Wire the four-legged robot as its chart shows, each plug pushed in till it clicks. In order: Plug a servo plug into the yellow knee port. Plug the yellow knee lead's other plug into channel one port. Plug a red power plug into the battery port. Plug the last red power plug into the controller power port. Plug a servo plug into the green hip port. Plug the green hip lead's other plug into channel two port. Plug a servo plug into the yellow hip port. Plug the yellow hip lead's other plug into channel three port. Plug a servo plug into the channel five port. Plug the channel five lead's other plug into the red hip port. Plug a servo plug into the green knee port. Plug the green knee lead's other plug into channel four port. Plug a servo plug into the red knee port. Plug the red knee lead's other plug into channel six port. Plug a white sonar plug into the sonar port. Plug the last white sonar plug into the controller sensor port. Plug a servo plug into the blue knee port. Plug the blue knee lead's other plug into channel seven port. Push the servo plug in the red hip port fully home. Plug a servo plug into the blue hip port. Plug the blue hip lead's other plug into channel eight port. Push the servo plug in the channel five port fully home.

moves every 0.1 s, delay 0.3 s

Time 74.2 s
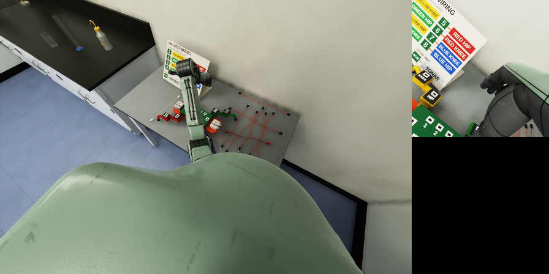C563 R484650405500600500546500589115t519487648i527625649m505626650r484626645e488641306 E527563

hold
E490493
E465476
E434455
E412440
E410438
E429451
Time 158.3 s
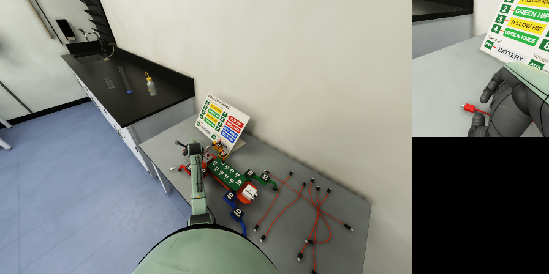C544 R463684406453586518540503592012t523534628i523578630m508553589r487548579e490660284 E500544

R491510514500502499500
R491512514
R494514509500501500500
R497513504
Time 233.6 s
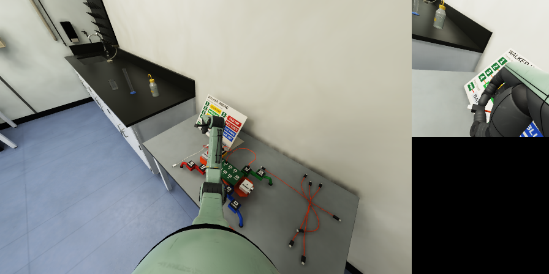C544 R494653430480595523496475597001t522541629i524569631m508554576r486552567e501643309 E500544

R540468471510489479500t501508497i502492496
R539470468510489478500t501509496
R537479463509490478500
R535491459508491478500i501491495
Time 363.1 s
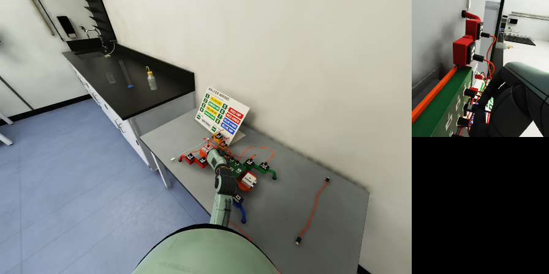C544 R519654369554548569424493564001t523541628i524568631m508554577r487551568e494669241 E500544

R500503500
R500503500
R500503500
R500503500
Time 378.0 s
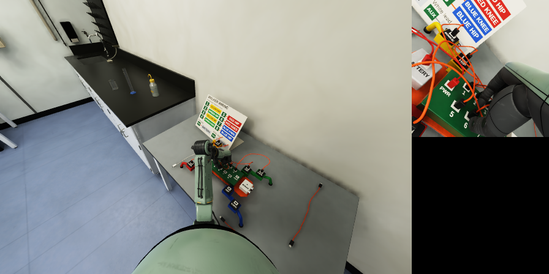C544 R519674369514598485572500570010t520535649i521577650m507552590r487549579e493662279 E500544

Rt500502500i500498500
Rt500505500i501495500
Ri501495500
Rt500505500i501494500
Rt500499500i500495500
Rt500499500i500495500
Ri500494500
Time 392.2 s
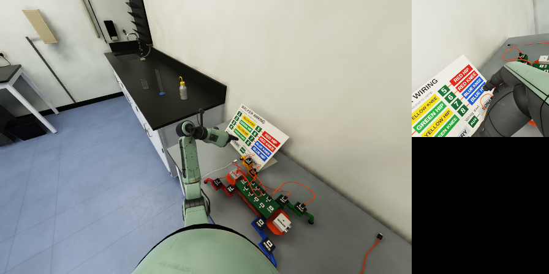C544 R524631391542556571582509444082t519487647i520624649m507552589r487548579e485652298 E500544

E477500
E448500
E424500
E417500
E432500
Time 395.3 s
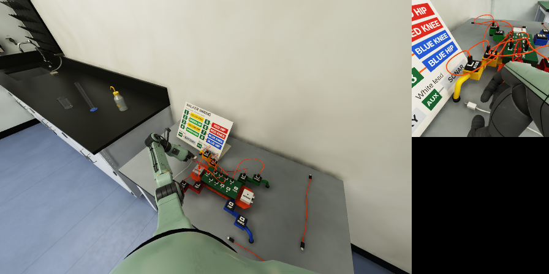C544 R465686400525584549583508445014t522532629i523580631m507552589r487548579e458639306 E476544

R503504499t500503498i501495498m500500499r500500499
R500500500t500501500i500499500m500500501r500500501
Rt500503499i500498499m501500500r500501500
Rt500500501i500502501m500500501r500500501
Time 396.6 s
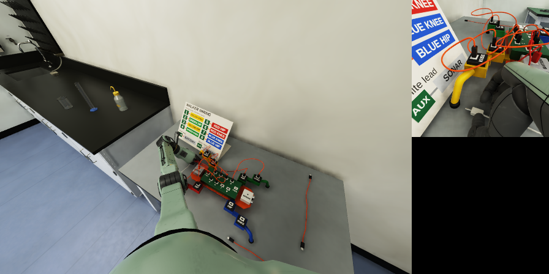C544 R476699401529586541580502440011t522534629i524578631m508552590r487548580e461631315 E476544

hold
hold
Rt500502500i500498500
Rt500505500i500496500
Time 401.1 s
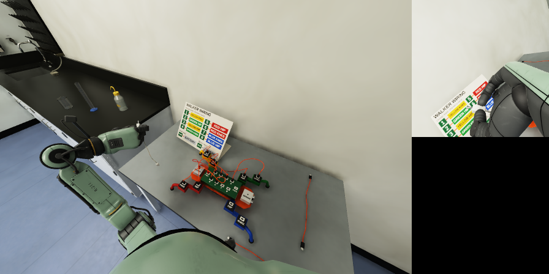C544 R424593365507541591600495495000t522542628i525568631m508554575r487552568e433642281 E476544

R544486503494517488500
R550494502494516490500
R555497500494515493500
R558498498493514495500
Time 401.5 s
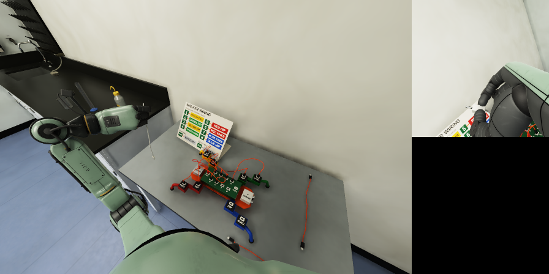C544 R437575367530543585595478478001t522542628i525568631m508554575r487552568e429632291 E476544

R559499498491512497500
R560498498489510498500
R560497497486507500500
R561496497483505501500
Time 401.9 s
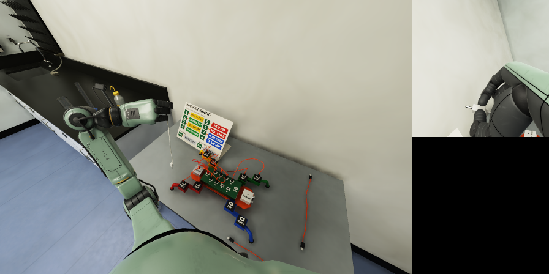C544 R462574366553547571585464460001t522542628i525568631m508554575r487552568e437632299 E476544

R561495497483503501500
R562495498483501502500
R562495498482499503500
R562496498483496503500
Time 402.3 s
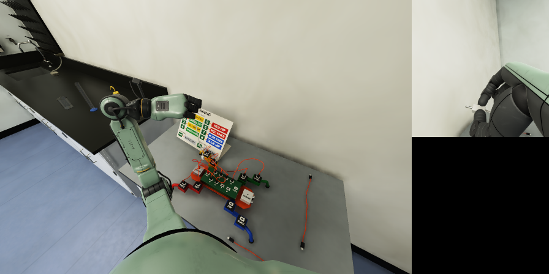C544 R489573364560560553580455460001t522542628i525568631m508554575r487552568e449632309 E476544

R563496498484494502500
R563495498484492500500
R563496498485490499500
R563496498486488499500
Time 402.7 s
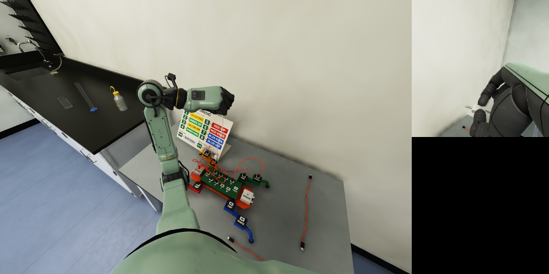C544 R516572362557575535582450474001t522542629i525568631m508554575r487552568e466628319 E476544

R563496497486487498500
R563497496486487497500
R562499494485487497500
R560500492484487497500
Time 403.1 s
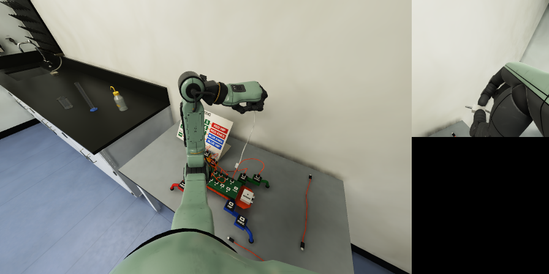C544 R544571360552582524585447499001t522542629i525568631m508554575r487552568e489625324 E476544

R558503490483488497500
R556508487481489497500
R552512483480490497500
R548516480479491498500
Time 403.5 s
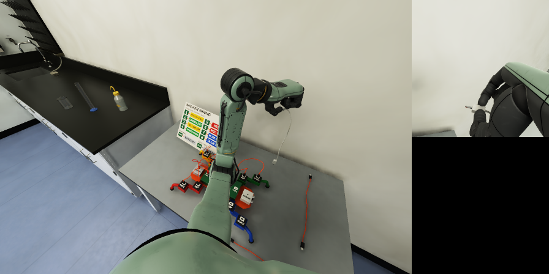C544 R572570357551585513580447528001t522542629i525568631m508554575r487552568e515622322 E476544

R545522478478491498500
R541527476478492499500
R535532476479493499500
R529537477480493497500
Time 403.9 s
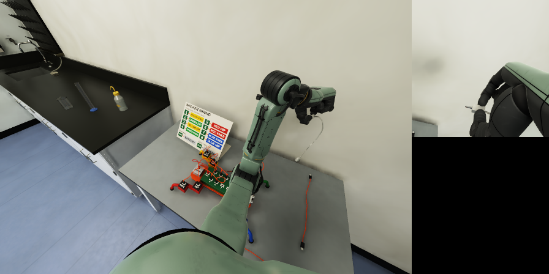C544 R595575349553584493573458554001t522542629i525568631m508554575r487552568e534621314 E476544

R522542479481493494500
R515548483483494491500
R509553487485495489500
R505556490487495489500
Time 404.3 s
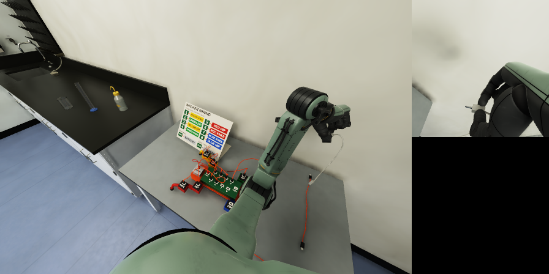C544 R611589337557577473565478573001t522542629i525568631m508554575r487552568e541628303 E476544

R501557493489496491500
R495557496491498493500i501493496
R489553497494499495500t502507497
R483542498t502508497
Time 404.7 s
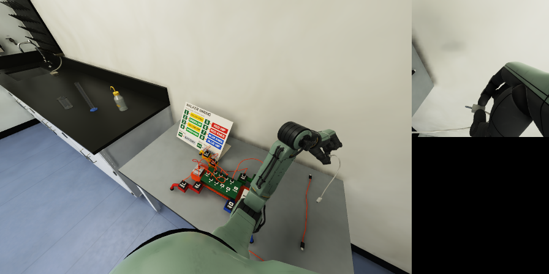C544 R617611330570560461556488582001t522542629i525568631m508554575r487552568e531647288 E476544

R478530498t502508496i501492495
R472519498
R467512498i501492496
R461506498
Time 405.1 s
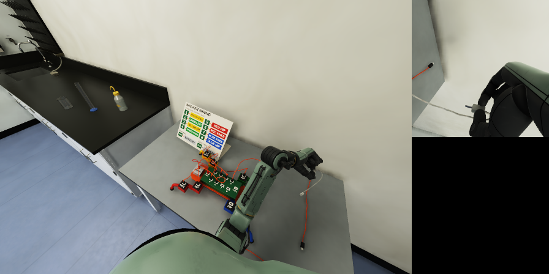C544 R613633328575551457553492584001t523542629i525568631m508554575r487552568e517659275 E476544

R456505497
R452507496
R450510495
R450516496
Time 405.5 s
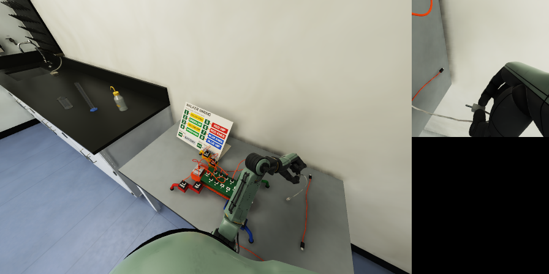C544 R599639328575551458553492585001t523542629i524568631m508554575r487552568e507664268 E476544

R453521498
R457525498
R461527498
R467526499
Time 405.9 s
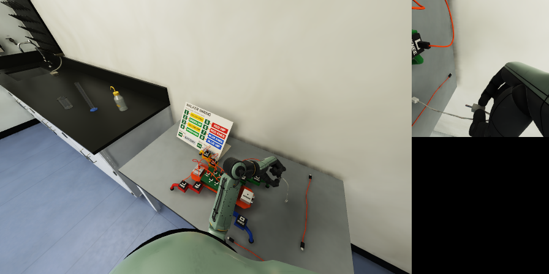C544 R577644326575551458552491585001t523542628i524568631m508554575r487552568e497667260 E476544

R472525500
R478526500
R485526500
R492524500
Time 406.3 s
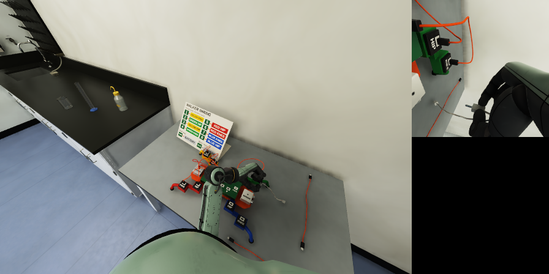C544 R560655326575551458553491585001t523542628i524568631m508554575r487552568e491669250 E476544

R497519500
R500510500t500508496
R500503500t500507497i501493496
Rt500505498i501496498
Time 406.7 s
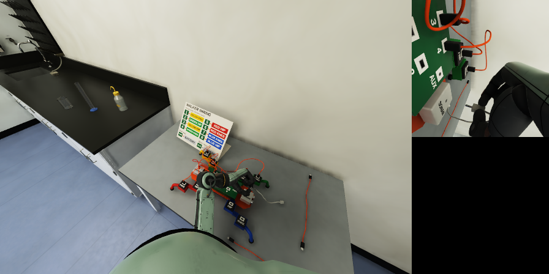C544 R553666325575551458553492584001t523542628i524568631m508554575r487552568e489669244 E476544

Rt500504498m500500501
Rm500499502r500499501
hold
hold
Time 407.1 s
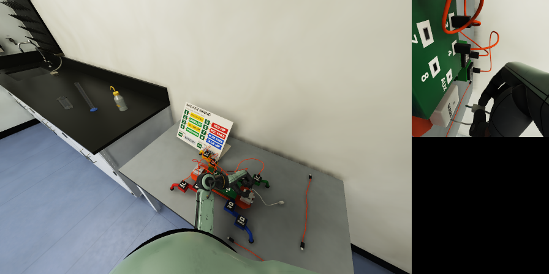C544 R553669326575551458553492584001t523542628i524569631m508554575r487552568e489669243 E476544

hold
R499506501499498499500
R499512501498497498500
R499511500498498498500
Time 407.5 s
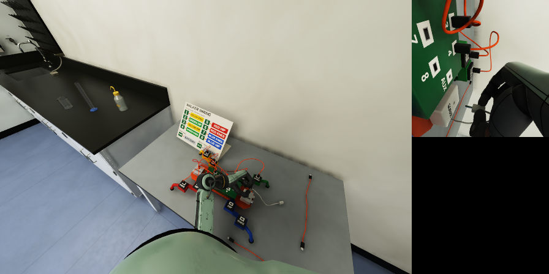C544 R553669326575551458553492584001t523541628i525569631m508553577r487551568e489669243 E476544

R499507500
R500505500
R500504500
R500503500
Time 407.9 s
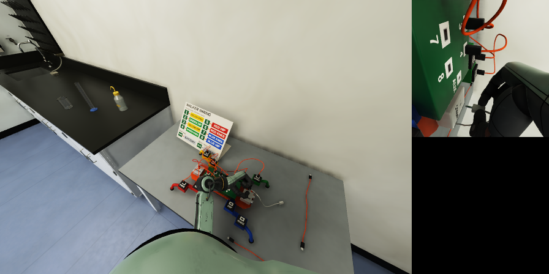C544 R552672326577548459551493586001t522541628i525569631m508553577r487551569e489669241 E476544

R500503500
R500503500
R500503500
hold
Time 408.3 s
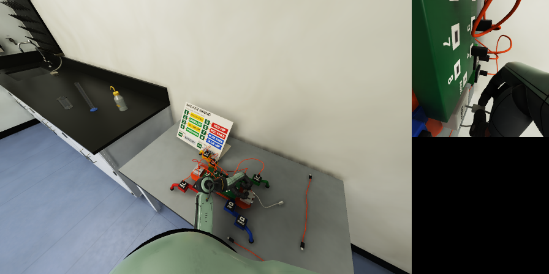C544 R552674326577548459551493586001t522541628i525569631m508553577r487551569e489669240 E476544

hold
hold
R501502500t501506498i501494497
R501504500t501507497i501493496
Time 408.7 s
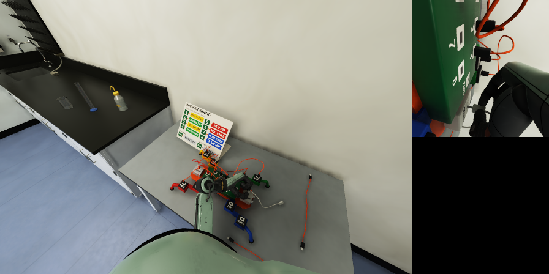C544 R552676326577548459551493586000t522542628i525569631m508553577r487551569e489669240 E476544

R500506499t501508497i501492496m500500499r500500499
R500506499t501509496i502491495
R500506500t501511495i502490494m500501499
R501507500t502512495i502488494
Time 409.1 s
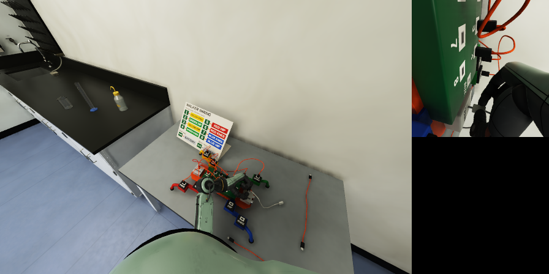C544 R552676326577548459551493586000t522542628i524569631m508553577r487551569e489669240 E476544

R501507499t503513494i502487493
R501507499t504514493i503485491
Rr499501500
Ri503485492
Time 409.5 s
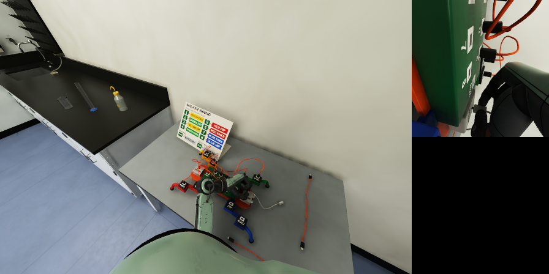C544 R552678326577548459551493586000t521542628i524569631m508554576r487551568e489669239 E476544

hold
hold
hold
hold
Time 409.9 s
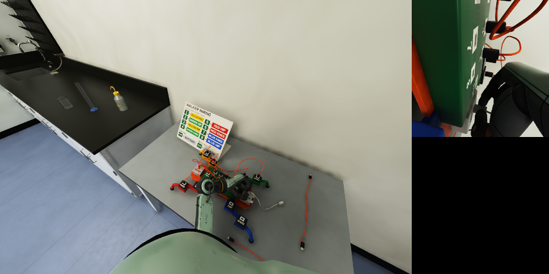C544 R553679326577548459551492586000t521542628i524569631m508554576r486552568e489669239 E476544

R500501500
R500498500
hold
Rt503513494i502487492
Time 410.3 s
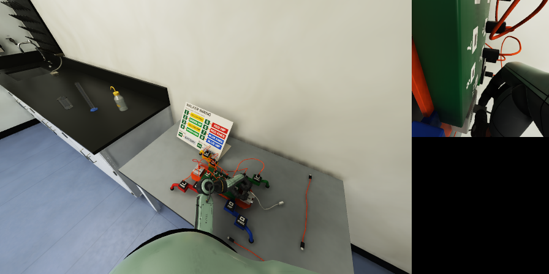C544 R553679326577548459551492586000t521542628i524569631m508554576r486552568e489669239 E476544

Rt502509496i501492495m500500499r500500499
Rt502507497i501493496
R500499500t502508496i502492495
Rt502507497i502493496
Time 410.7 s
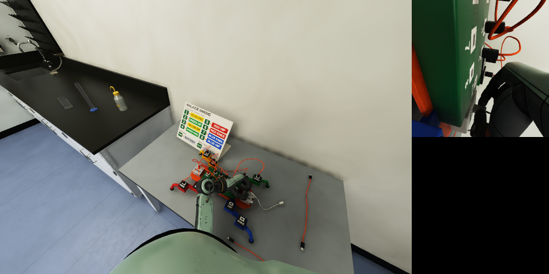C544 R552678326577548459551493586001t522542628i524569631m508554576r486552568e489669239 E476544

Ri501493496
hold
hold
hold
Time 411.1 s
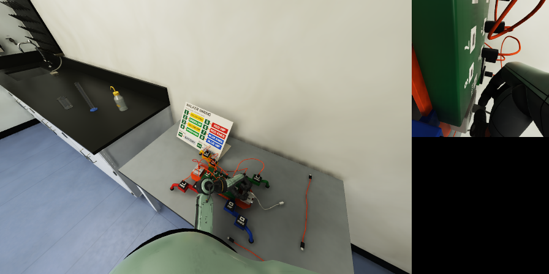C544 R552678326577548459551493586001t522542628i525569631m508554575r486552567e489669239 E476544

Rr500500501
hold
hold
hold
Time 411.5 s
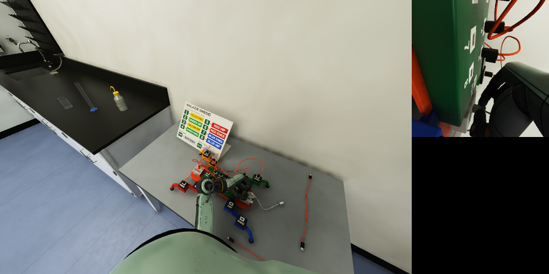C544 R552678326577548459551493586001t522542628i524569631m508554575r486552567e489669239 E476544

hold
hold
hold
hold
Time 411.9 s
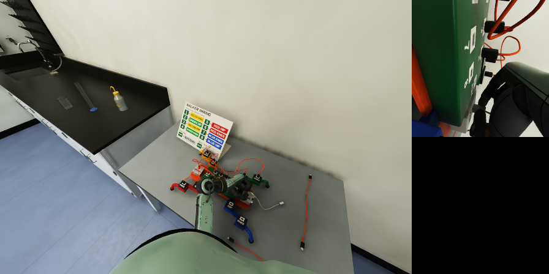C544 R552678326577548459551493586001t522542628i524569631m508554575r486552568e489669239 E476544

hold
hold
hold
hold
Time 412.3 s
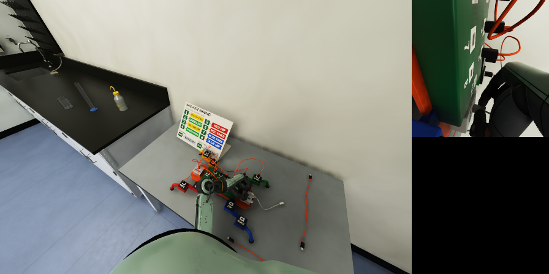C544 R552678326577548459551493586001t522542628i524569631m508554575r486552568e489669239 E476544

hold
hold
hold
hold
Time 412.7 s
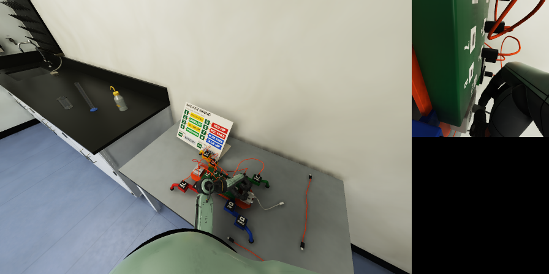C544 R552678326577548459551493586001t522542628i524569631m508554575r486552568e489669239 E476544

Rt501505498i501495498
Rt500502499i500498499
Rt500499500i500501500
hold
Rt500499500i500501500
Rt500499500i500501500
Rt500497500i499503500
Rt500492501i499508499m500499504r500498503
